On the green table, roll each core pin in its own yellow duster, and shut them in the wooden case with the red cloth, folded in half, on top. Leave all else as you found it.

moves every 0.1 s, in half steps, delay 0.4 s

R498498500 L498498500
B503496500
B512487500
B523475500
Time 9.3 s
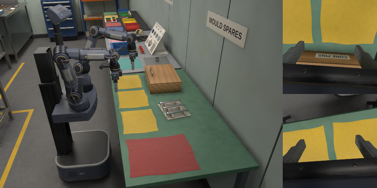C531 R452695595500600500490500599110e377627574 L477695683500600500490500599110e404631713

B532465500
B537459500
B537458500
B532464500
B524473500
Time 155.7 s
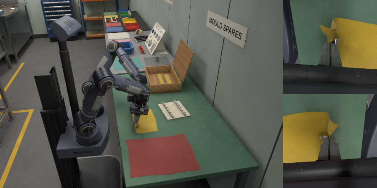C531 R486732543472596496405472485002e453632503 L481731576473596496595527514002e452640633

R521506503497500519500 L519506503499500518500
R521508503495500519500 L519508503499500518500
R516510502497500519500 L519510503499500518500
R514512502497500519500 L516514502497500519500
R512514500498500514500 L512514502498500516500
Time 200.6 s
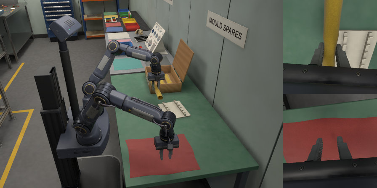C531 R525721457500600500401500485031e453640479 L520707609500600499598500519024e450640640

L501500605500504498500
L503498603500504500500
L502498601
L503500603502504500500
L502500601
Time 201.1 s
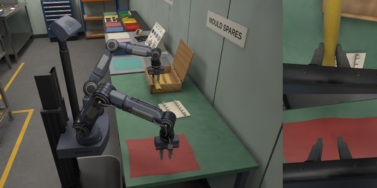C531 R525721457500600500401500485031e453640479 L521708639500600500599500516024e444641650

L503500603500504500500
L502500601500504500500
L501500603
L502510597502502500500
L502524585500502500500
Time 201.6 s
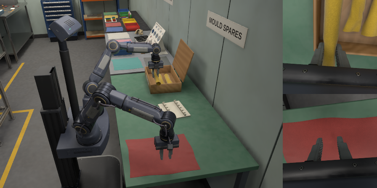C531 R525721457500600500401500485031e453640479 L522709662500600500599500513024e444644656

L503540566500502500500
L503548552
L503544534
L501530520
L499514510
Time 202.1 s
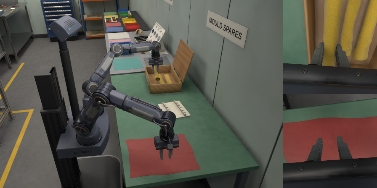C531 R525721457500600500401500485031e453640479 L523714688500600500599500510024e449654663

hold
hold
hold
hold
hold
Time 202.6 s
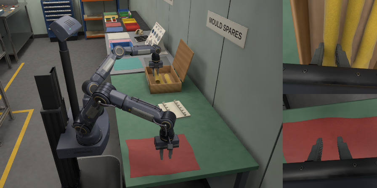C531 R525721457500600500401500485031e453640479 L524722693500600500599500510024e451658666

L497494496
L497494494
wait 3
L504512499
L512526498
L514534500
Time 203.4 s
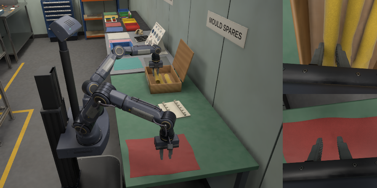C531 R525721457500600500401500485031e453640479 L524722693500600500599500510024e450658666

L512526500
L504522499
L496520499
L490522499
L488518500e492506511
L490514497
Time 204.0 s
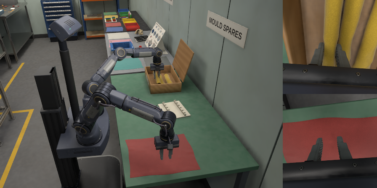C531 R525721457500600500401500485031e453640479 L527729693500600500599500510024e454662666

L488512498
L490510497
L490508499
L494504499
L496500501
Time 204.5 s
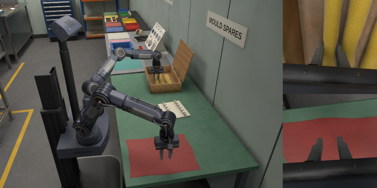C531 R525721457500600500401500485031e453640479 L525735693500600500599500510024e452663668

hold
hold
L498496498
hold
L498498498500500500512
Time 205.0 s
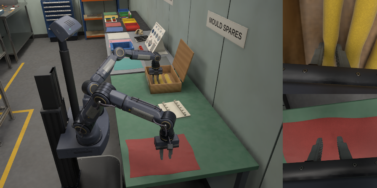C531 R525721457500600500401500485031e453640479 L524737693500600500599500510024e451662669

hold
hold
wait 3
L498498500
L498486500
L498468500
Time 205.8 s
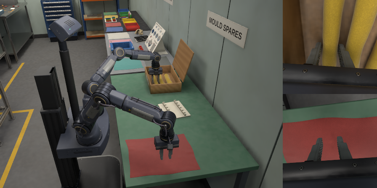C531 R525721457500600500401500485031e453640479 L524737692500600500599500510036e451662669

L498450498
L498438498500500500503
L498432498
L495432495
L491440483500498500500
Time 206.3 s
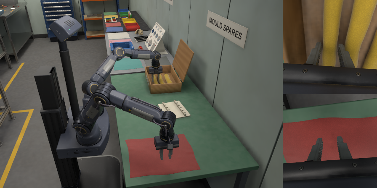C531 R525721457500600500401500485031e453640479 L524732692500600500599500510036e450661668

L488448469500496500496
L486458462500494500500
L486466462500494500500
L490474469
L493482479500498500500
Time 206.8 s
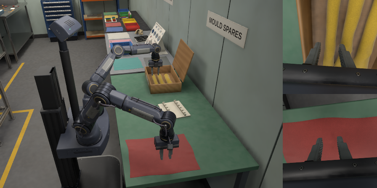C531 R525721457500600500401500485031e453640479 L523716689500600500599500512039e448655665

L494490489
hold
hold
hold
hold
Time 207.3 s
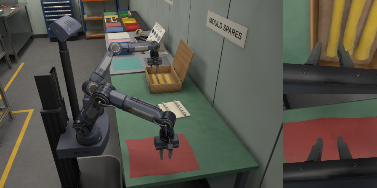C531 R525721457500600500401500485031e453640479 L521711682500600500599500515035e445650662

hold
L498500502
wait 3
L495500477
L491500449
L486498417
L483498399
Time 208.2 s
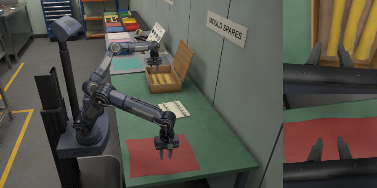C531 R525721457500600500401500485031e453640479 L521711683500600500599500515035e445650662

L482500391
L482500389
L482500389
L482500387
L482500389
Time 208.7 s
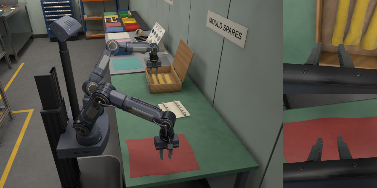C531 R525721457500600500401500485031e453640479 L518711665500600500599500515035e440643657

L482500389
L482500389
L482502389
L486504389e523502476
L492508388
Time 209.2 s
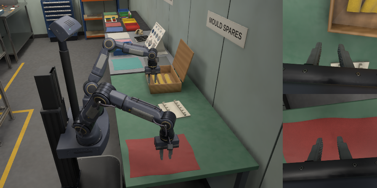C531 R525721457500600500401500485031e453640479 L514711637500600501599500515035e439638650

L497510393
L500512389
L502514391
L504516388
L502516391
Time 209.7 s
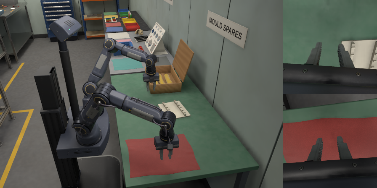C531 R525721457500600500401500485031e453640479 L512712611500600501599500515035e443638644

L503514393
L503514394
L502516391
L502516391
L502514391
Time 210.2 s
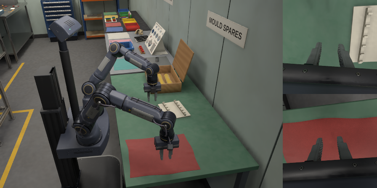C531 R525721457500600500401500485031e453640479 L513716582500600501599500515035e454641631

L503514394
R496500503 L502514391
R496510501 L503514393
R496522501500500500503 L502516391
R498538498 L503520394
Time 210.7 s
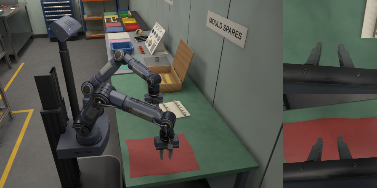C531 R525721457500600500401500485031e453640479 L515721551500600501599500515035e465649607

R498548498500502498504 L502526403
R496550499 L502536419
R495542497 L502544441
R498530498 L503542463
R498520500 L501536478
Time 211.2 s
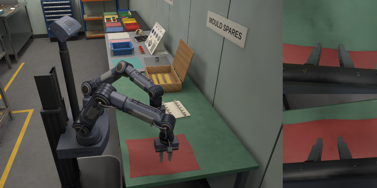C531 R525727456500600500401500485035e455642478 L516726523499600500599500515035e468663582

R498510502 L499520490
hold
hold
hold
hold
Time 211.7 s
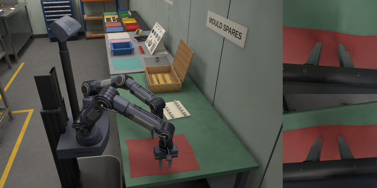C531 R525736456500600500401500486035e457643477 L517736511500600501599500515035e468673572

hold
L499498504
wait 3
R498508500 L496508503
R498518500 L496518503
R498522502 L498522502
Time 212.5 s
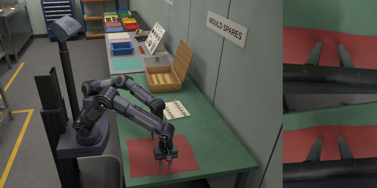C531 R525736456500600500401500486035e457643477 L517736511500600500599500515035e469673572

R498514502 L498516502
R498510500 L498510502
R498506500 L496506503
hold
hold
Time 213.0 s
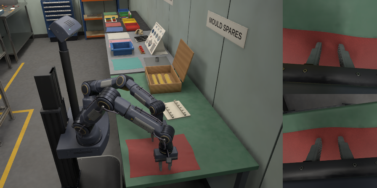C531 R525740456500600500401500486035e458645477 L517740511500600500599500515035e469674573

R498506500500500500495 L498506502500500500494
hold
R498504500
hold
hold
hold
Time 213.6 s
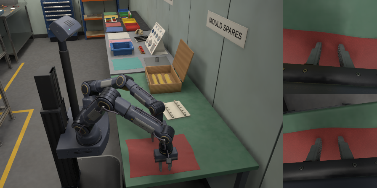C531 R525740456500600500401500486035e458645477 L517740511500600500599500515034e469674573

R498504502500500500493 L496506503500502500494
hold
hold
hold
R498504500500500500494 L498506502500500502494
hold
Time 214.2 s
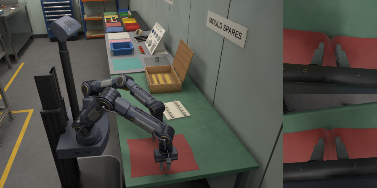C531 R525740456500600500401500486024e458645477 L517740511500600499599500514024e469673573

hold
R498504500500500500494 L496506503502500500494
hold
L496504503
hold
hold
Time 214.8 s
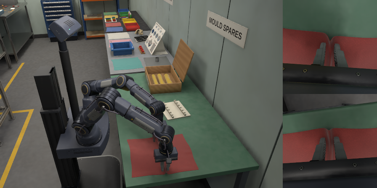C531 R525740456500600500401500486012e459645477 L517740511500600499599500514012e469674573

R498502502500500500496 L496504503500500500496
hold
hold
hold
R496502501500500500495 L496504503500500500495
hold
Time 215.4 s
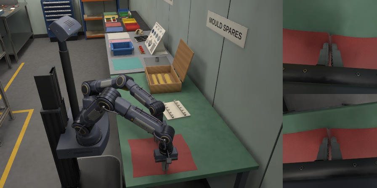C531 R525740456500600500401500486006e459645477 L517740511500600500599500514006e469673573

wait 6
R498484502500500498500 L496484503
R496462501501500496500 L496462503502500498500
R496432501501500494500 L496432503501500494500
R494416501501500492500 L494416503501500492500
R496408503501500492500 L494410503501500490500
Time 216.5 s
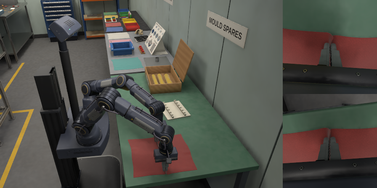C531 R525740456500600500401500485002e458644477 L517740511501600500599500515002e469673573

R494410503501500492500 L492410503503500490500
R493410505501500490500 L491412507503500490500e482474499
R489410510502500488500 L489412510503500490500e482472503
R486410512502500488500 L488412512501500490500e478468503
R484414512501500490500 L484412512503500490500e472468502
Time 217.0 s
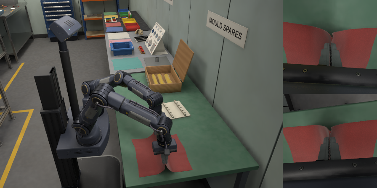C531 R524722456506600501401506486002e448638479 L516722511507600501599493514002e464665573

R484420516501500490500 L482420519502500488500
R484426527503500490500 L482426527502500488500
R480442541503500492500 L480442543501500492500
R476458556501502494500 L478458558501502494500
R472474571499504494500 L478474574
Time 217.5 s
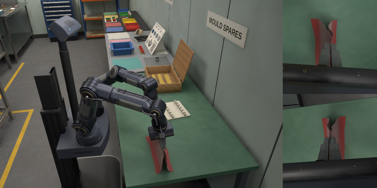C531 R521700458516599502402516486002e437631481 L513699513516599502598484514002e458655574

R471484579 L477484582501504496500
R472488583499502496500 L476490584
R470490585502502498500 L476490586499504496500
R470490585501504496500 L476490586
R472492585 L478492586502502498500
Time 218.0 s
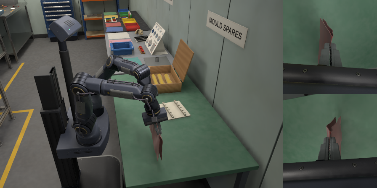C531 R516688471523597503403523488002e424627484 L509688526522597503597478513002e453641592

R476494586500502498500 L480494586502502498500
R478496588 L481494590
R481496590 L483496591
R484496587 L484498587
R487498589 L485498589
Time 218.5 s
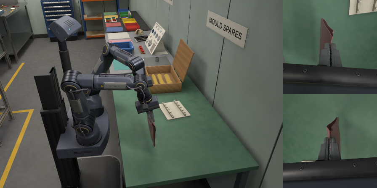C531 R509686492525597502404525490002e415626485 L503686548525597503596475510002e444632613

R485500589 L485498589
R485498591 L485498591
R485498589 L485498591
R487500589 L487498589
R485500589 L485500589
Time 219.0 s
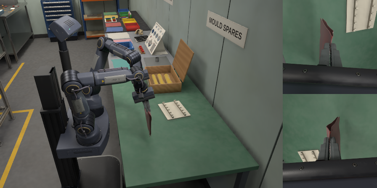C531 R505686515525597502404525490002e417626486 L499686570526597502596474510002e431628629

R484498587 L487498589
R485498589 L485498589
R486498587 L486498587
R486498587 L486498587
R485498589 L485500591
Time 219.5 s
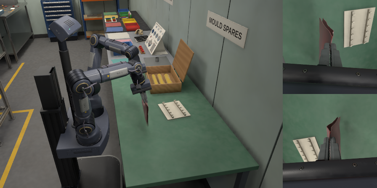C531 R501686538525597502404525490002e426626488 L496686593526597502596474510002e417626640

R486500587 L484500587
R486500587 L484498587
R486498585 L486498587
R484498585 L486498587
R484500585 L486498587
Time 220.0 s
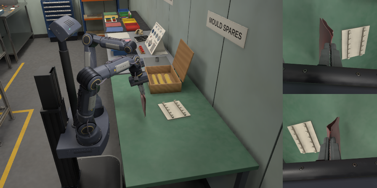C531 R498686560525597502404525490002e438627497 L492686616525597502596474510002e403626643

R487500579 L487498579
R489498566 L489498566
R491498548 L491498550
R493498535 L493498535
R496498517 L494498517
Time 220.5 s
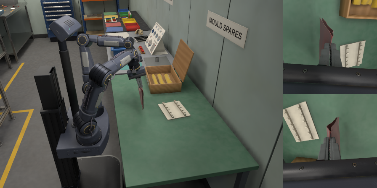C531 R494686583525597502404525490002e448629512 L489686638526597502596474510002e395627643

hold
L498498498
hold
hold
hold
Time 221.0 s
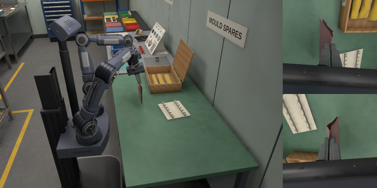C531 R493686593525597502404525490002e451630518 L487686648525597502596474510002e394627642

R497500494 L499498496
R499500492 L499498494
hold
hold
hold
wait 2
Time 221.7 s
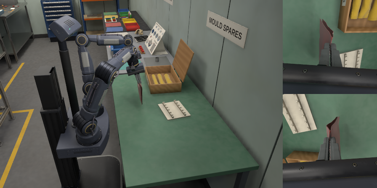C531 R493686592525597502404525490002e451630518 L487686648525597502596474510002e394627642

hold
B500501500
B499508500
B499520500
R496498503500500498500 B498534500
B497544500
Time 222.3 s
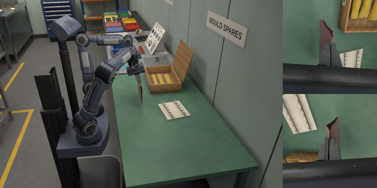C531 R493686592525597502404525490002e451630518 L487686648525597502596474510002e394627642

B496555500
B496560500
B495565500
B495566500
B495567500
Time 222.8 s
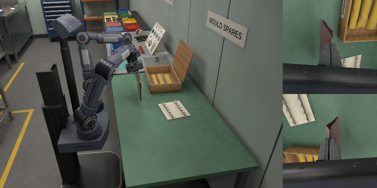C531 R490686610526597503404526490002e447630535 L484686665525597503596475510002e391627660

B496564500
B496557500
B497547500
B497537500
B498526500
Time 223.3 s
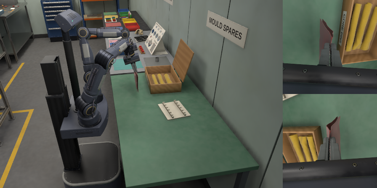C531 R484686644526597502404526490002e441630569 L478686699525597502596474510002e385627694

B499513500
hold
hold
hold
hold
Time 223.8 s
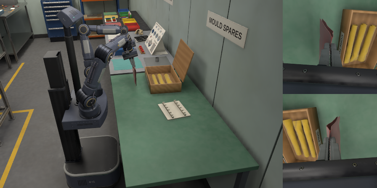C531 R481686661526597502404526490002e438630585 L475686716525597502596474510002e382627710

hold
hold
hold
hold
hold
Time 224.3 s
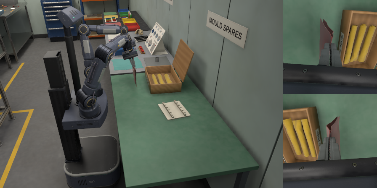C531 R481686660526597502404526490002e438630585 L475686716525597502596475510002e382627710

hold
R512502500500500498500 L512502500502500498500
R529508502 L527506502501500496500
R545514504501500496500 L545512504501500494500
R553514504501500494500 L555514504501500494500
R559514504501500492500 L559516506501500494500
R559516504501502492500 L559516506501500494500
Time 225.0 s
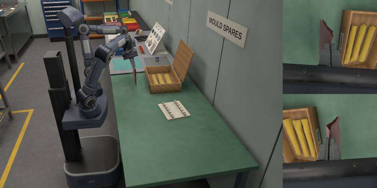C531 R483686661526596502404527490002e440630586 L477686716526596503596474510002e385626711

R561516505 L559516506501500492500
R559516506501500494500 L559516506501500492500
R559520506501500492500 L559520506501500492500
R557524504501500492500 L559522506501500492500
R555528502501500492500 L555528504501500492500
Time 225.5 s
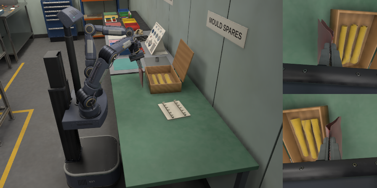C531 R497690662531595503405531491002e445634590 L492690718530595503595469509002e397627712

R553530502501500492500 L553530504501500492500
R553532502503500490500 L553534502501500492500
R553534502501500492500 L553532504503500492500
R551534503501500492500 L551532503503500492500
R551534503501500492500 L551532503501500490500
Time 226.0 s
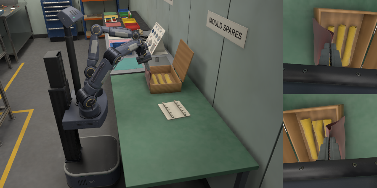C531 R512697664536593503407536491002e452639595 L507697719536593503593464509002e409629714

R553534502501500492500 L553534502501500490500
R553532502501500492500 L553532502501500492500
R553532502501500490500 L553530504501500492500
R555530502503500490500 L553530504501500492500
R553528502503500492500 L553530502501500492500
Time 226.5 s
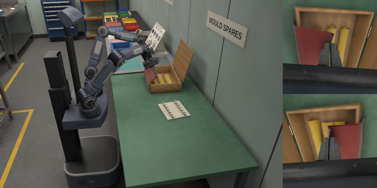C531 R526706665542590504410543491002e458645599 L521706721543590504590457509002e421634715

R555530502501500492500 L555530502503500492500
R555530502501500492500 L553530504503500492500
R555530502501500492500 L553530504501500492500
R553530502501500494500 L553530502501500492500
R551532503499500494500 L553530502
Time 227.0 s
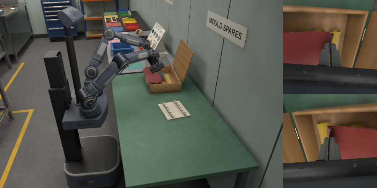C531 R540714666549587505413549492002e464653604 L535715722548587504587452509002e433640715

R547528501 L547528503501500496500
R541524502501500496500 L539524502
R531518502 L531518502
R520512499 L520510501500500498500
R508504499 L508504499
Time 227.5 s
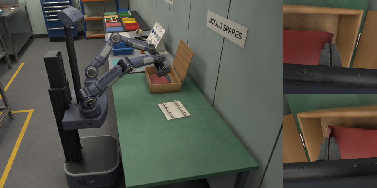C531 R555723668553585505416553492002e470664609 L549723723553585505584447508002e445649716

hold
hold
hold
hold
hold
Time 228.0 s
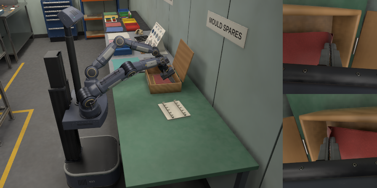C531 R561727668554584505416554492002e472669612 L555727724554584505584446508002e449654716

hold
R498498500
hold
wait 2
R495482497500500500500 L496482499
R492466497500500502500 L493466497500500502500
